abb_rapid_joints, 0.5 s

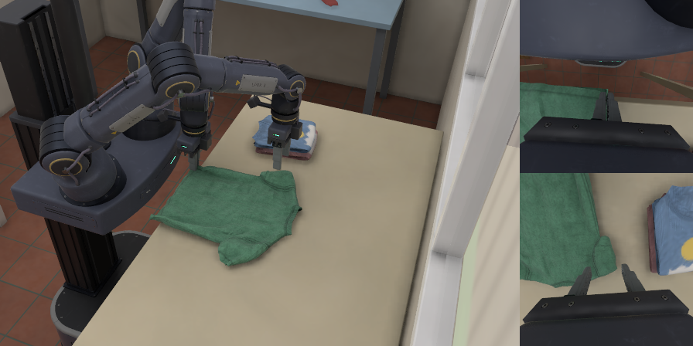R joints -29 59 14 71 -33 70 56, 484 94 85, 0 -6 -100, 2 100 -6, 55. L joints -31 35 5 136 -36 29 69, 244 59 16, -7 0 -100, 2 100 -1, 3. Torso joints 489. Base. Camera 802 -975 996, -25 71 -65, 94 35 2
T_ROB_R: MoveAbsJ [-29.2,59.5,14.4,70.9,-32.7,69.7,56.0], vmax, fine, tool0;
T_ROB_R: g_MoveTo 55.3;
T_ROB_L: MoveAbsJ [-31.1,34.9,4.7,136.1,-35.9,28.9,69.4], vmax, fine, tool0;
T_ROB_L: g_MoveTo 2.6;
Set_torso [489.0];
Set_base [0.0,0.0,0.0];

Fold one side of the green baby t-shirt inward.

T_ROB_R: MoveAbsJ [-31.2,66.1,12.0,67.4,-34.4,68.7,57.6], vmax, fine, tool0;
T_ROB_R: g_MoveTo 47.3;
T_ROB_L: g_MoveTo 0.0;
